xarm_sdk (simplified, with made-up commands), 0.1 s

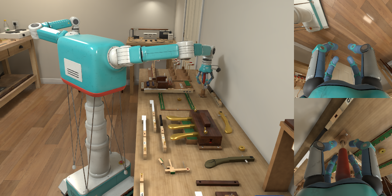R 551 -481 947, -1 0 -100, -71 71 0, 44, tips 0 -29 123, 28 0 123, 0 28 123, -28 0 123. L 209 514 1059, 1 0 -100, -55 84 0, 37, tips 0 25 123, 25 0 123, 0 -25 123, -25 0 123. Base. Camera -742 -1177 1460, 66 63 -41, 69 -72 2
right.set_servo_cartesian([550.8, -481.2, 947.0, 179.8, -0.5, -135.2])
right.set_gripper_position(294)
right.move_thumb(0.0, -28.7, 123.3)
right.move_index(28.3, 0.0, 122.9)
right.move_middle(0.0, 28.3, 122.9)
right.move_ring(-28.4, 0.0, 122.9)
left.set_servo_cartesian([209.2, 514.1, 1058.8, -179.8, 0.4, -146.7])
left.set_gripper_position(248)
left.move_thumb(0.0, 25.2, 123.1)
left.move_index(25.1, 0.0, 122.8)
left.move_middle(0.0, -25.1, 122.8)
left.move_ring(-25.1, 0.0, 122.8)
base.move(0.0, 0.0, 0.0)

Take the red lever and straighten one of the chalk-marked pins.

right.set_servo_cartesian([550.5, -481.1, 943.4, 179.9, -0.4, -135.1])
right.move_thumb(0.0, -28.6, 122.6)
right.move_index(28.5, 0.0, 122.7)
right.move_middle(0.0, 28.5, 122.7)
right.move_ring(-28.5, 0.0, 122.7)
left.set_servo_cartesian([209.3, 514.2, 1058.8, -179.9, 0.3, -146.7])
left.set_gripper_position(250)
left.move_thumb(0.0, 25.5, 122.7)
left.move_index(25.4, 0.0, 122.9)
left.move_middle(0.0, -25.4, 122.9)
left.move_ring(-25.4, 0.0, 122.9)
